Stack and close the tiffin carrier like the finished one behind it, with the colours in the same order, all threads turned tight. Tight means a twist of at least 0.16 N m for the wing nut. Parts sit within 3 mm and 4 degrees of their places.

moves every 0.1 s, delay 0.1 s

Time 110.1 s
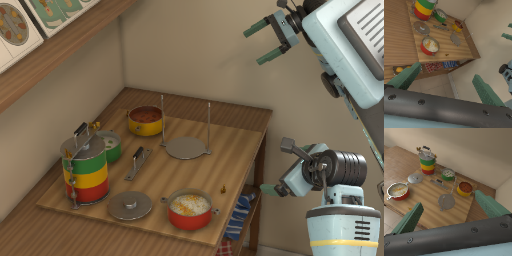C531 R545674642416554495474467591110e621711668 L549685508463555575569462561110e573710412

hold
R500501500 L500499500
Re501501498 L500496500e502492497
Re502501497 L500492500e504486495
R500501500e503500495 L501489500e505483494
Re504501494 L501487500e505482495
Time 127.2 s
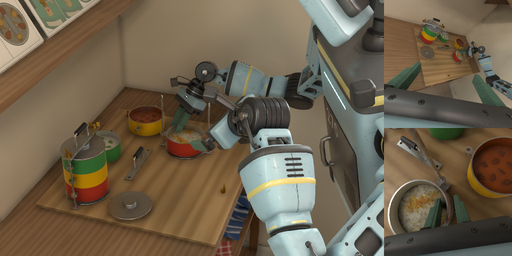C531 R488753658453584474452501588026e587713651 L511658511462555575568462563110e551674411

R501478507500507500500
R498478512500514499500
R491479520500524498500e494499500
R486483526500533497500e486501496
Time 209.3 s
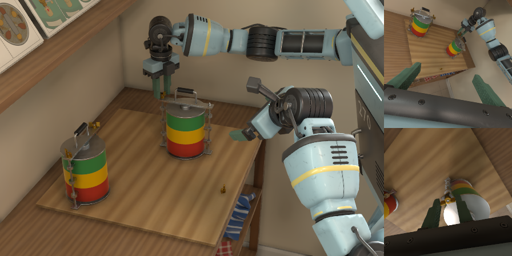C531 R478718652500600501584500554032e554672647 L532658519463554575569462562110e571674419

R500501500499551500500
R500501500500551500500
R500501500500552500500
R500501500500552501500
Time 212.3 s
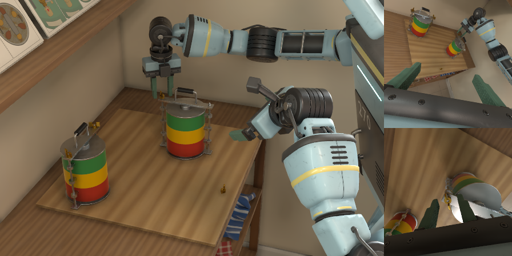C531 R478718652500600500587500549040e555672648 L532658519463554575569462562110e571674419

R500500500500449500500
R500500499500448500500
R500500500500448500500
R500500500501449500500
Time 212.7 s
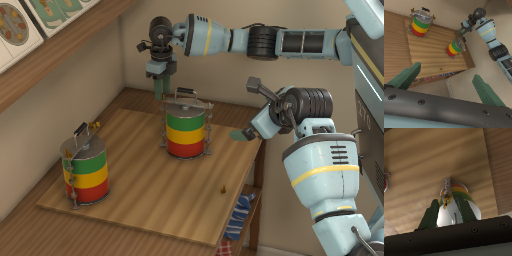C531 R478718652500600500528500596040e555671649 L532658519463555575569462562110e571674419

R500500500501449500500
R500500500500449500500
R500500500500449499500
R500500501500449499500
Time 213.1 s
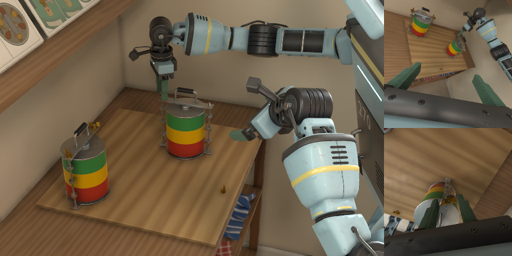C531 R478718652500600500453500588040e555669649 L532658519463555575569462562110e571674419

R499500500500449500500
R500500500500449500500
R500500499500452500500
R500500500500470500500
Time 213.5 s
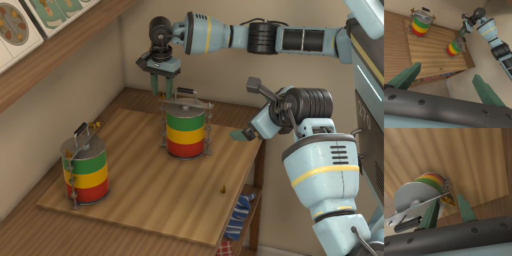C531 R478718652500600500405500531040e555668650 L532658519463555575569462562110e571674419

R500500500
R500500500500499500500
hold
R500500500500500500461
hold
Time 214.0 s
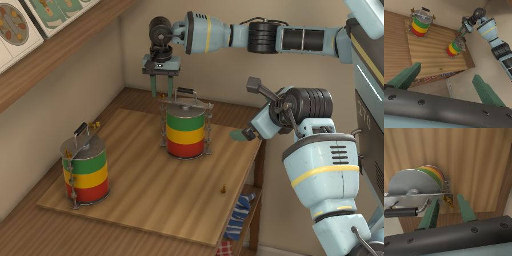C531 R478719652500600500401500514040e555667650 L532658519463555575569462562110e571674419

hold
hold
hold
hold
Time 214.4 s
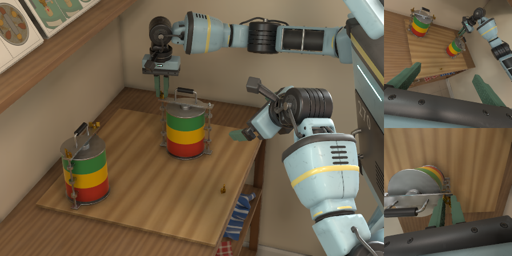C531 R478718652500600500401500514014e555667650 L531658519463555575569462562110e571674419

R500500500500504500500
R500499500500522500500
R500499500500541500500
R500498500500549500500e499505498
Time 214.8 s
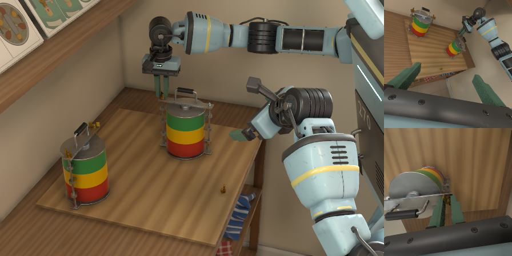C531 R478718652500600500407500536014e555668650 L531658519463555575569462562110e571674419

R500498500500551500500
R500499500500551501500
R500499500500551501500
R500499500499552500500
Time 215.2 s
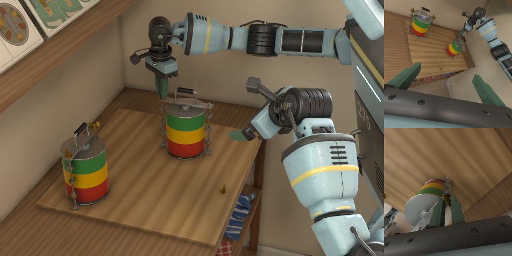C531 R478718652500600500457500590014e555670649 L531658520462554575569462562110e571674419

R500499500499552500500
R500499500500552500500
R500499500500551500500
R500499500500551500500
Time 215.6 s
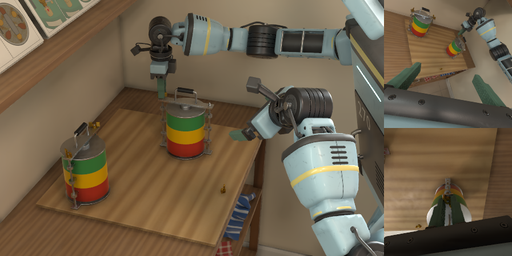C531 R478718652500600500534500594014e555671648 L532658520463555575569462562110e571674419

R500499500500552500500
R500499500500552500500
R500499500500551500500e499505496
R500499499500551500500
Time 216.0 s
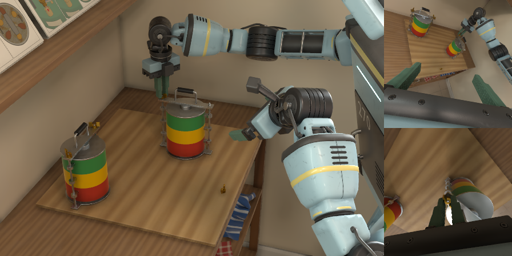C531 R478718652500600500590500544014e554672647 L532658520463555575569462562110e571674419

R500499499500552500500
R500499499500552500500
R500499499500549500500
R500499499500538501500
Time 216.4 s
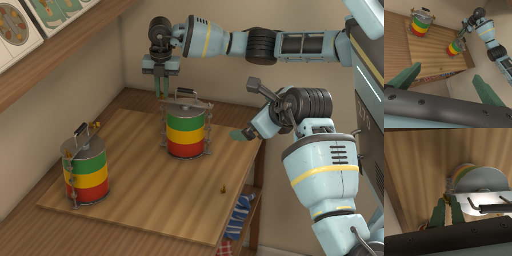C531 R478718652500600500595500468014e554674646 L531658520463555575569462562110e571674419

R500499500500527500500
R500499500500522500500
R500499500500519500500
R500499500500512500500
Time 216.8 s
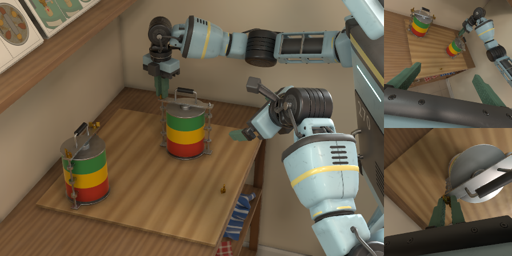C531 R478718652500600500574500433014e554674646 L532658519463555575569462562110e571674419

hold
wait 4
R500498500
hold
hold
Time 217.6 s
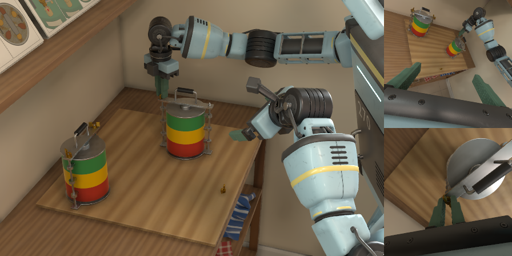C531 R478718652500600500569500428014e554674646 L531658520463555575569462562110e571674419

R500498500500519500500
R500498500500536500500
R500498500500526501500
R500498500500509501500
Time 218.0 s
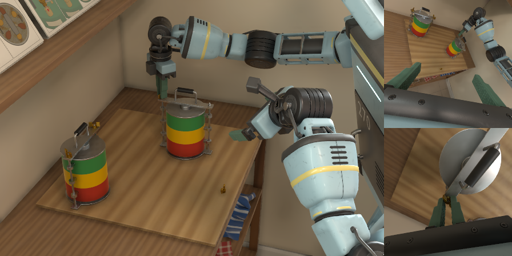C531 R478718652500600500541500409014e554675645 L531658519463555575569462562110e571674419

hold
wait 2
R500498500500500500500
R500498500500500500526
hold
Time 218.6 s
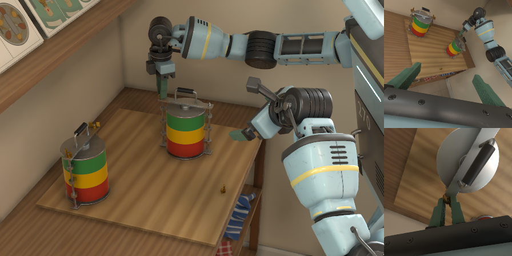C531 R478718652500600500540500408016e554675645 L531658520463555575569462562110e571674419

hold
hold
hold
hold
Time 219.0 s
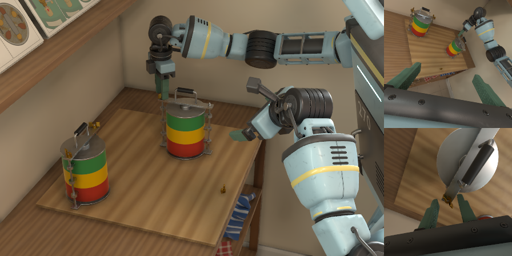C531 R478718652500600500540500408040e554675645 L531659519463555575569462562110e571674419

R500500500500488500500
R500500500500467500500
R500500500500453500500e500498500
R500500500500449500500
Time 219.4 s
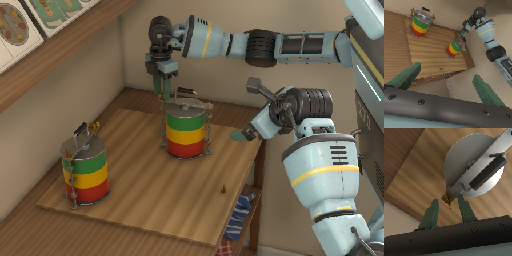C531 R478718652500600500574500433040e554674645 L532658519463555575569462562110e571674419

R500500500500448500500
R500500501501448500500
R500499500501448500500
R500499500500447500500
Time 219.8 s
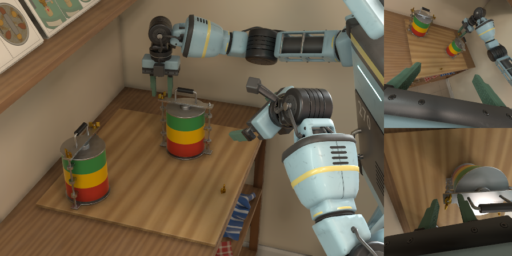C531 R478718652500600500600500505040e554673647 L531658519463555575569462562110e571674419

R500499500500447500500
R500500500500448500500
R500500500500448500500
R500500500500448500500
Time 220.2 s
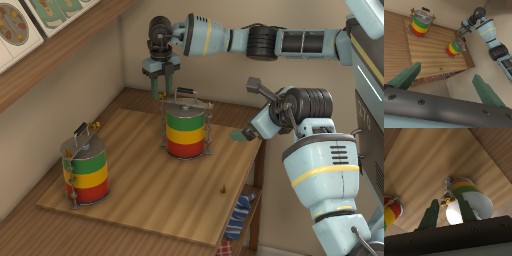C531 R478718652500600500567500575040e555671648 L532658519463555575569462562110e571674419

R499499500500448500500
R500499500500448500500
R500500500500448500500
R500500500500448500500
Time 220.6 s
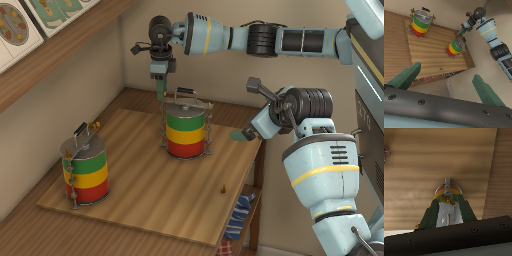C531 R478718652500600500494500600040e555669649 L532658519463555575569462562110e571674419

R500500501500448500500e500500500
R500500500500447500500
R500500499500459500500
R499499500500481500500
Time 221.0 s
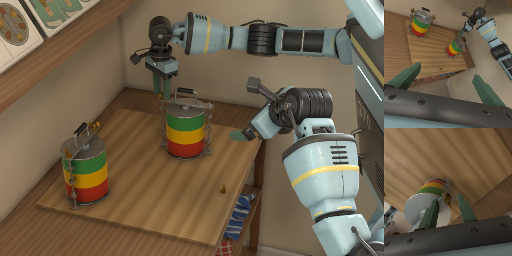C531 R478718652500600500429500571040e555669649 L532658519463555575569462562110e571674419

hold
hold
R501500500500500500500
hold
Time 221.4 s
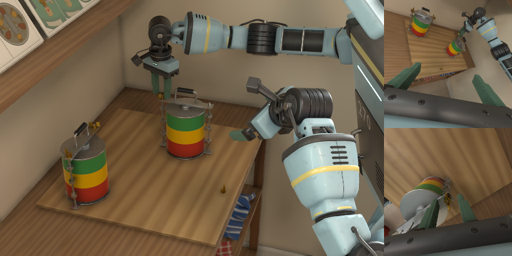C531 R478718652500600500426500568040e555668649 L531658519463555575569462562110e571674419

hold
R500500500500500500461
hold
hold
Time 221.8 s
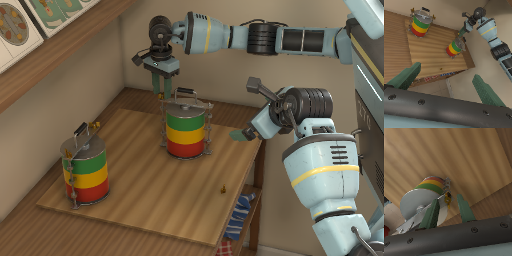C531 R478718652500600500426500568023e555669649 L532658519463555575569462562110e571674419

hold
hold
hold
R500500500500512500500
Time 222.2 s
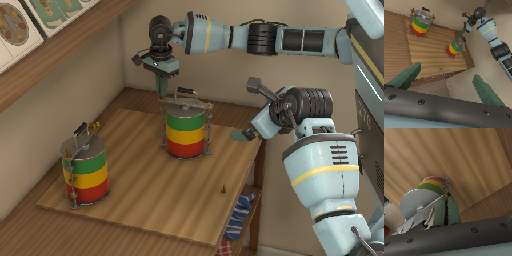C531 R478718652500600500426500568004e555669649 L532658519463555575569462562110e571674419

R500501501500532500500
R500501501500545500500
R500502501500550500500
R500502501501540500500
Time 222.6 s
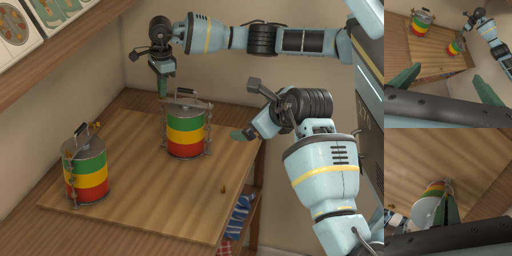C531 R478718652500600500477500597004e555669649 L532658519462554575569462562110e571674419

R500502501501519500500
R500502501500505500500
hold
hold
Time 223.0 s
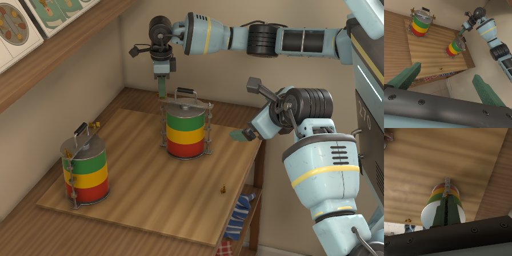C531 R478718652500600500494500600004e555669649 L532658519463554575569462562110e571674419

R500502501500519500500
R500502501500535500500
R500502501500526500500
hold
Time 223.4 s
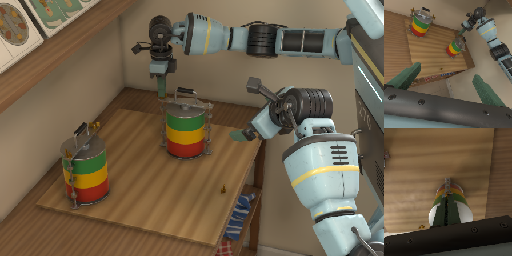C531 R478718652500600500527500596004e555670648 L532658519463554575569462562110e571674419

hold
hold
R500502501500519500500
R500502501500536500500
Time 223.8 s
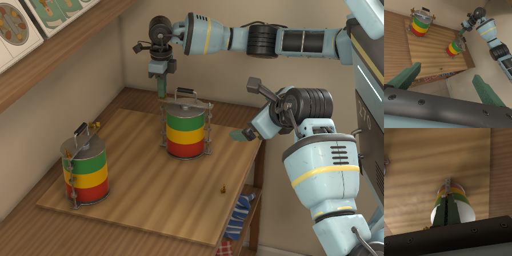C531 R478718652500600500539500592004e555670648 L532658519463554575569462562110e571674419

R500502501501527500500
hold
R500502501500501500500
hold
